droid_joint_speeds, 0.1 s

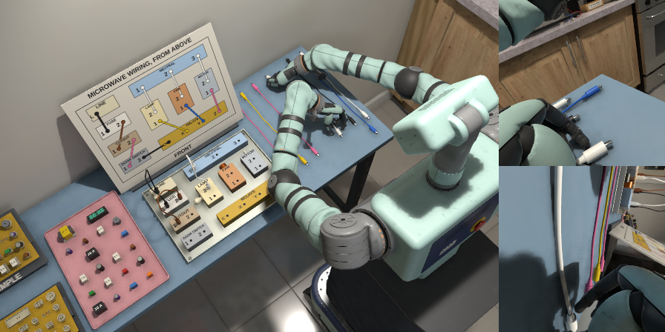R joints 69 22 -46 43 108 -42 -101, 719 -36 12, 75 13 -65, -17 98 0, 14, tips 13 21 104, 13 58 105, 5 37 62. L joints 62 9 -38 68 119 -110 1, 425 -74 12, -42 6 -91, 13 99 0, 14, tips 13 -21 104, 13 -58 105, 5 -37 63. Torso joints 234. Base. Camera -122 555 1289, 42 -23 -88, -57 -82 -6

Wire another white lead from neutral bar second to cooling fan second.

[0.08, -0.15, 0.12, -0.33, 0.12, -0.08, -0.25, 0.85, -0.001, 0.025, -0.005, 0.001, -0.032, -0.005, 0.000, 0.000, 0.000, 0.00, 0.00, 0.00, 0.00, 0.00, 0.00, 0.00, 0.82, 0.000, 0.000, 0.000, 0.000, 0.000, 0.000, 0.000, 0.000, 0.000, 0.000, 0.000, 0.000, 0.00]
